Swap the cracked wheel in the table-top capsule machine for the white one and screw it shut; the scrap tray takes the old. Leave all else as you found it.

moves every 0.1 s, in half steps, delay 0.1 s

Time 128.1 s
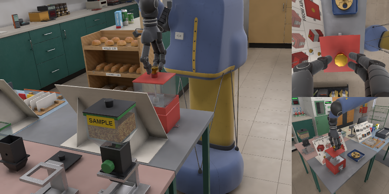C522 R501597579499600501537500593047t500464676i515534678m485534678e465470680

R504496501500390500500e543468511
R504498501500392500500
R506498502500392500500e545474509
R506498502501390498500
R504496501501392498500t500503500i500496500m500496500
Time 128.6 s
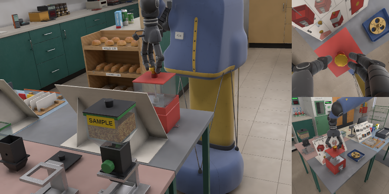C522 R502597579499600501441499581047t500464676i515534678m485534678e478462683

R502496501498422499500t500511500i500488500m500488500
R502498501498458499500t500512500i500488500m500488500
R502498501500504500500t500502499i500498499m500498499
R502498501500544500500t500508497i500493497m500493497
R502500499500578500500t500519492i500486494m500486494
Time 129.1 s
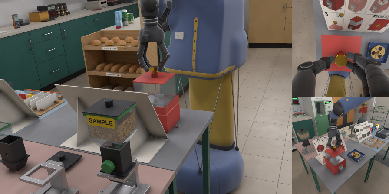C522 R502596579499600500415499552033t500471676i515527678m485527678e479461684

R502498499500598500500t500526489i500480493m500480493
R502498501500606500500m500480493
R502498501499610502500t500526489i500480493m500479493
R502496501499612502500e455534484
R502498501500608500500
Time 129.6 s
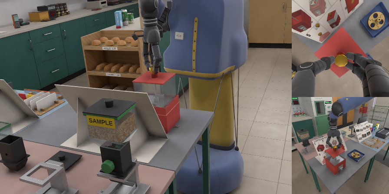C522 R502597579500600500489500599028t500474675i515525677m485525677e466469681

R502498501500606500500
R502498501500604500500e465534485
R502498501499606502500
R504498501499606502500
R502498501500606500500e465536483
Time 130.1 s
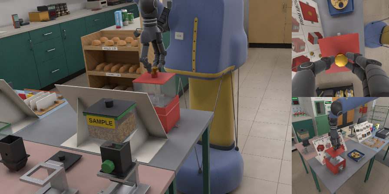C522 R501597579499600500576500565028t500474675i515524677m485525677e456478678

R504498501500606500500
R504498501499604502500
R504498501499600502500e475534486
R504498501500600500500
R504498501500600500500e479532487
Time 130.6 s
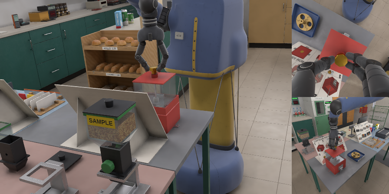C522 R501597580500600500597500476028t500474675i515524677m485525677e447487675

R504498501499602502500
R504498499499602502500
R504498499500600500500e485530487
R504498499500600500500
R504498499500600500500
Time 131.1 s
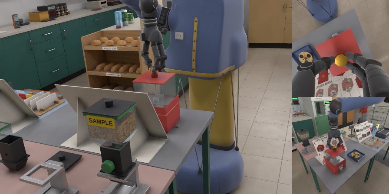C522 R501597580500600500539500408028t500474675i515524677m485525677e443494672

R504498499500600500500e487528486
R504498499500600500500
R504498499499576502500
R504498499500536500500
hold
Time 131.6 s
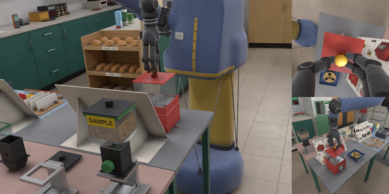C522 R502597580499600500461500408028t500474675i515524677m485525677e440500670

R502498499500500500500
Rt500524490i500481494m500481494
Rt500512496i500491497m500491497e506492502
R502496499t500499500i500501500m500500501e511482505
R504496499500488500500t500499500i500502500m500502500e516472509
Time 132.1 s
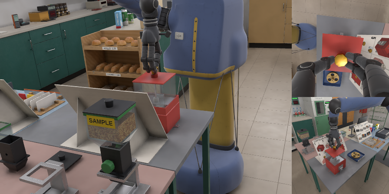C522 R502597580500600500460500408029t500473675i515524677m485525677e441498670

R504498501500474500500t500498500i500503500m500503500
R502498501500448500500t500498500i500504500m500504500
R500500500500420500500t500494500i500506500m500507500
R500498500500404500500t500494500i500506500
R502498501500400500500t500496501i500505501
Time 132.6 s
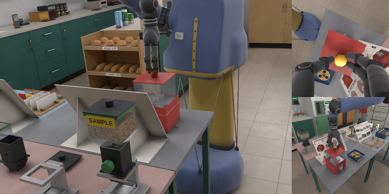C522 R502597580500600500504500400041t500467676i515531677m485531678e444493672

R502496501500398500500e519474508
R502496501500398500500
R502498501500400500500
R502498499500400500500e523472507
R502498499500400500500
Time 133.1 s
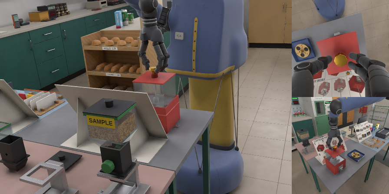C522 R501597580500600500582500443047t500465677i515534678m485534678e449486675

R502496499499398502500
R502498501500398500500e529472508
R502498499500396500500
R502498499500396500500t500499500
R504498499500396500500e535470508
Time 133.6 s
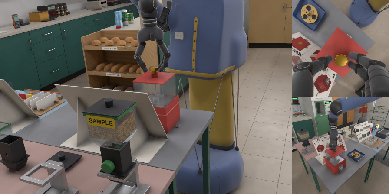C522 R501597579500600500594500533047t500465677i515534678m485534678e456477678

R504498499500394500500
R504496501500394500500
R504496499500394500500e539470509
R504498499500392500500
R504496501498390499500e545470511
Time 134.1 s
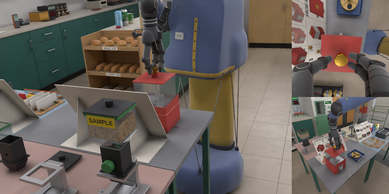C522 R501597579499600501525499597048t500464677i515534678m485534678e468468681

R504498501498392499500
R503498503500390500500
R504498501500390500500e549476504
R504498501500390500500
R506496502500410500500t500509500i500491500m500492500
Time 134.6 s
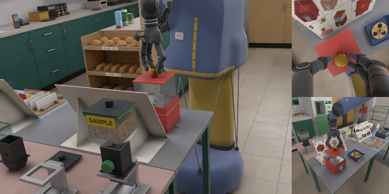C522 R502597579499600500432499573048t500464677i515534678m485534678e481460684

R504496501500444500500t500512500i500488500m500489500e509498498
R502498501500486500500t500511500i500489500m500489500
R500498500498528499500t500505498i500495498m500497499
R502500499498564499500t500514494i500489496m500491497
R502500499500592500500t500524489i500482492m500484493
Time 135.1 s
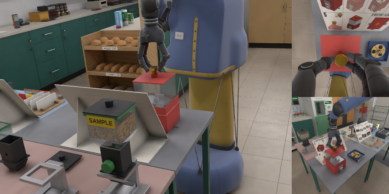C522 R502597579499600500418500558031t500472677i515526678m485526678e478461684

R502498499500608500500t500524489i500482493m500483494e453530484
R502498499500612500500t500525489i500481493m500483494
R502496501500610500500
R502496501500608500500e456534487
R502498501500604500500
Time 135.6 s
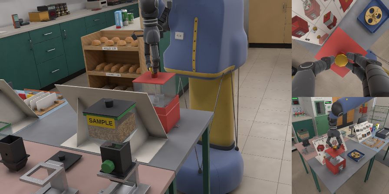C522 R502597579500600500502500600028t500474675i515525677m485525677e466469681

R501496502499604502500
R501496502499604502500e463534485
R503498503500606500500
R503498503500604500500e467534486
R503496503500606500500
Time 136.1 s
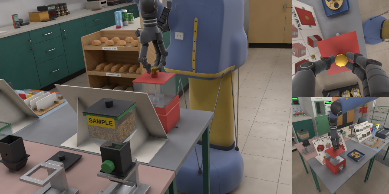C522 R501597579500600500584500555028t500474675i515525677m485525677e455478678

R503498503499602502500
R504498501500602500500e473534484
R506498502500602500500
R506498502500600500500
R506498502499600502500e482532484
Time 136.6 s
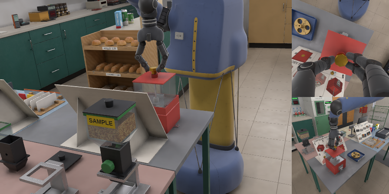C522 R501597580500600500594500465028t500474675i515525677m485525677e447487675

R506498502499600502500
R506498500500600500500e484530485
R506498500500600500500
R506498500500600500500
R506498500500602500500e486532485
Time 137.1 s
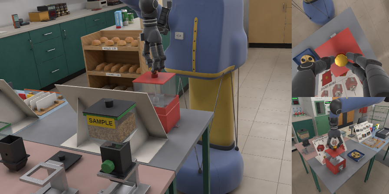C522 R501597580499600500528500404028t500474675i515525677m485525677e442494672

R505498497500602500500
R505498497500590500500
R505498497500552500500
hold
hold
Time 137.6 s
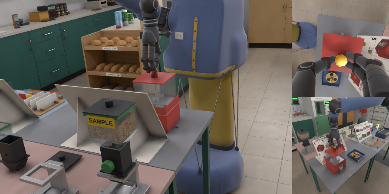C522 R502597580500600500460500408028t500474675i515525677m485525677e440500670

R504496499t500522491i500483494m500484494e507486504
R504496499500496500500t500510497i500492498m500493498e514476508
R502496499500484500500t500499500i500501500m500501500e516472511
R502496499500466500500t500498500i500502500m500502500
R502498499500436500500t500498500i500503500m500503500
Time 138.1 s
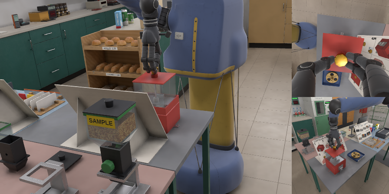C522 R502597580500600500467500406031t500472676i515526677m485526677e443494672

R502500501500414500500t500497500i500504500m500504500
R500498500500402500500t500494500i500506500m500506500
R500496500500398500500t500494500i500505500
R502496501500398500500m500504501e518474510
R502500501500398500500i500502501
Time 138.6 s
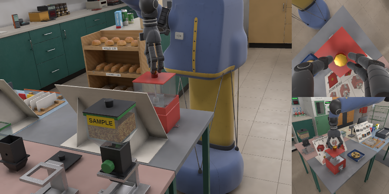C522 R501597580500600500546500411045t500465676i515533677m485532677e446489674

R504498499500396500500e524470509
R504498499500398500500m500501500
R502496499500396500500t500500501
R500498500500396500500e529470508
R502498501500396500500
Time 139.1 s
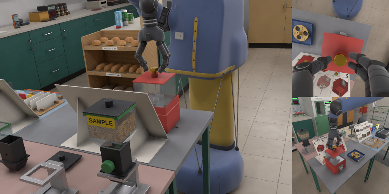C522 R501597580500600500599500486048t500464677i515534678m485534678e453480677

R504496499500398500500
R504498499500398500500e533472508
R502498499500396500500
R504496499500396500500e539470509
R504496499500394500500
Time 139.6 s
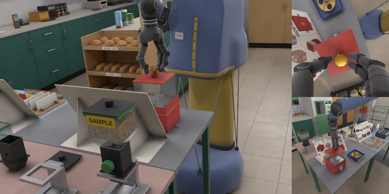C522 R501597579500600501569500573048t500464677i515534678m485535678e463472680

R504498499500392500500
R504498501498392499500e541470510
R504498501498392499500
R504496501500394500500
R504496501500392500500e548478506
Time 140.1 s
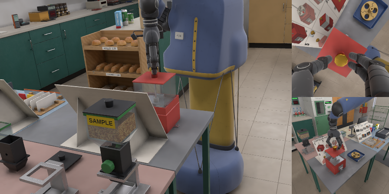C522 R502597579499600500477500597048t500464677i515534678m485535678e475464683

R504498501500392500500
R505496504500390500500
R503498503500388500500e553480505
R504498501501388498500
R504498501501386498500
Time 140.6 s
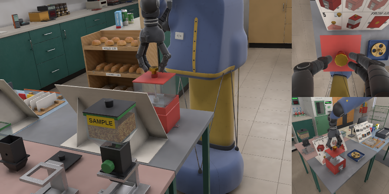C522 R502597580499600500405499532048t500464677i515534678m485535678e490457685

R501496502500388500500e558484501
R501498502500388500500
R503496503500396500500
R501498502501406498500t500505500i500495500m500496500
R500498500500432500500t500513500i500487500m500488500e507502496
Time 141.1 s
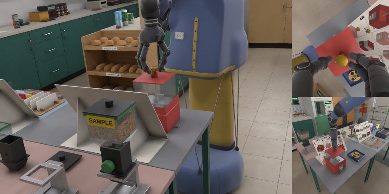C522 R502597580499600500422500437047t500464677i515534678m485535678e504454686

R500498500500462500500e480506496
R502498501500484500500t500506500i500494500m500495500
Rt500505498i500497498m500498499
R503498503500500500500t500513495i500491496m500492497
Rt500519492i500486494m500487495
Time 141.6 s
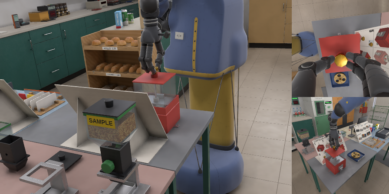C522 R502597580499600500441500419031t500473677i515526679m485527678e502454686

R502498501500504500500t500520492i500484495m500484495
R502498501500526500500t500521491i500483494m500483495e449512495
R502498501500552500500t500523491i500482494e406524493
R500498500500580500500i500481494m500482494
R502496499500602500500
